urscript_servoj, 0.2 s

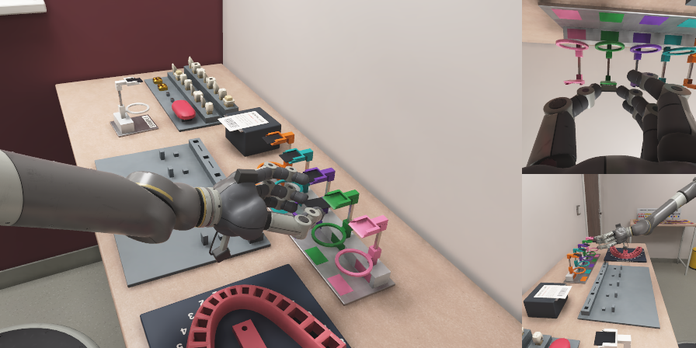R joints 55 86 54 108 -42 -30 -122, 744 83 1002, 79 54 -29, -56 83 0, 25, tips 0 -25 177, 30 39 178, 0 23 178, -30 39 178. Torso joints 927. Base. Camera 722 -515 1463, -8 83 -56, 99 12 4
servoj([0.9605, 1.4998, 0.9395, 1.8842, -0.7272, -0.5184, -2.1290])
rq_move(213)
set_thumb([0.000, -0.025, 0.177])
set_index([0.030, 0.039, 0.178])
set_middle([0.000, 0.023, 0.178])
set_ring([-0.030, 0.039, 0.178])
set_torso([0.927])
set_base([0.000, 0.000, 0.0000])

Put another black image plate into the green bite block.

servoj([0.9382, 1.5058, 0.9404, 1.8631, -0.7115, -0.5258, -2.1290])
rq_move(238)
set_thumb([0.000, -0.014, 0.174])
set_index([0.030, 0.038, 0.178])
set_middle([0.000, 0.005, 0.172])
set_ring([-0.030, 0.038, 0.178])
set_base([0.000, 0.000, -0.0003])
